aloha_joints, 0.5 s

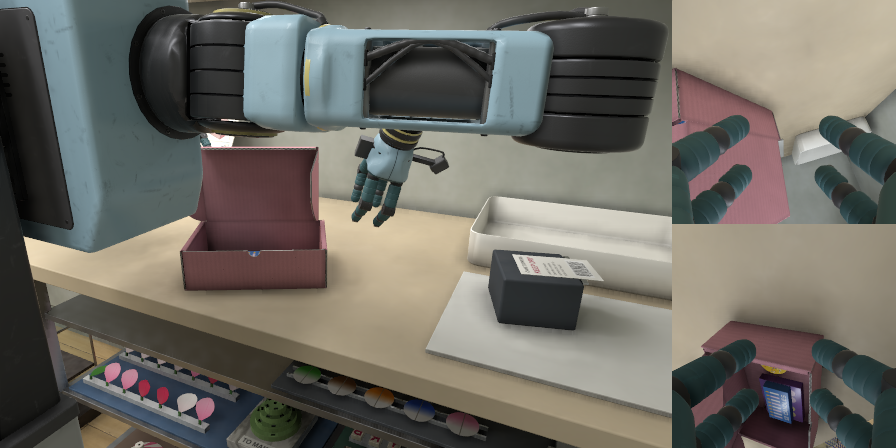R joints 82 86 -85 130 -82 63 13, 401 -228 1002, 20 40 -89, -84 -39 -36, 34, tips 19 -25 131, 19 25 131, -19 26 131, -19 -25 132. L joints 92 74 -101 104 -49 51 4, 491 209 1015, 20 -72 -66, 96 0 29, 43, tips 19 29 131, 19 -29 131, -19 -30 131, -19 29 131. Torso joints 725. Base. Camera -280 -494 1223, 85 40 -33, 43 -90 1
[1.605, 1.297, -1.766, 1.815, -0.854, 0.891, 0.064, 0.38, 0.019, 0.029, 0.131, 0.019, -0.029, 0.131, -0.019, -0.030, 0.131, -0.019, 0.029, 0.131, 1.440, 1.503, -1.489, 2.269, -1.436, 1.103, 0.231, 0.30, 0.019, -0.025, 0.131, 0.019, 0.025, 0.131, -0.019, 0.026, 0.131, -0.019, -0.025, 0.132, 0.725, 0.000, 0.000, 0.000]

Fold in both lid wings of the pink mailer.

[1.605, 1.299, -1.766, 1.818, -0.856, 0.889, 0.064, 0.38, 0.019, 0.030, 0.131, 0.019, -0.029, 0.131, -0.019, -0.030, 0.131, -0.019, 0.029, 0.131, 1.451, 1.493, -1.480, 2.284, -1.452, 1.180, 0.260, 0.30, 0.019, -0.024, 0.131, 0.019, 0.025, 0.131, -0.019, 0.025, 0.131, -0.019, -0.025, 0.132, 0.725, 0.000, 0.000, 0.000]
